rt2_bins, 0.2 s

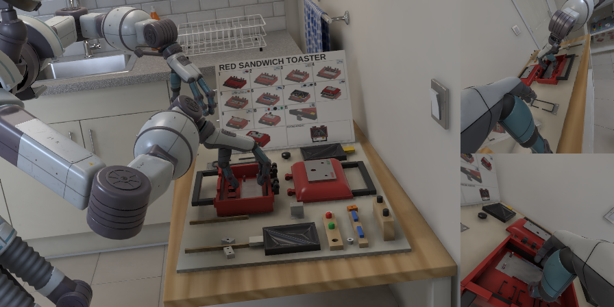R 680 -11 59, 15 0 -99, 99 -2 15, 48, tips 21 24 153, 30 93 154, 6 92 154. L 518 317 179, 0 0 -100, -74 67 0, 119, tips 22 14 152, 30 -130 154, 6 -130 154. Base. Camera 740 -1639 754, -6 93 -35, 99 2 -11

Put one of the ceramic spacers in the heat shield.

0 128 128 147 128 128 128 151 128 128 128 128 128 128 128 128 128 128 128 128 128 128 128 0 128 128 128 128 128 128 128 128 128 128 128 128
